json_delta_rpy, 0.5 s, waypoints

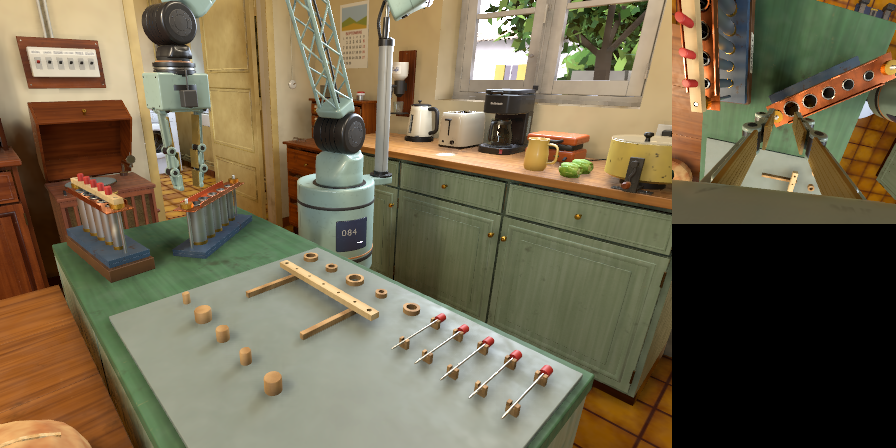R 303 -546 197, 0 -1 -100, -35 94 -1, 37. Base. Camera 1318 -637 426, -85 41 -34, 44 90 0

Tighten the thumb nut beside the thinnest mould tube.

{"arm": {"position": {"x": -44.8, "y": 33.8, "z": -1.8}, "rotation": {"roll": 0.4, "pitch": 0.3, "yaw": 37.3}, "grip": 0.23}, "base": {"forward": -0.2, "left": 0.0, "turn_left": 0.0}}
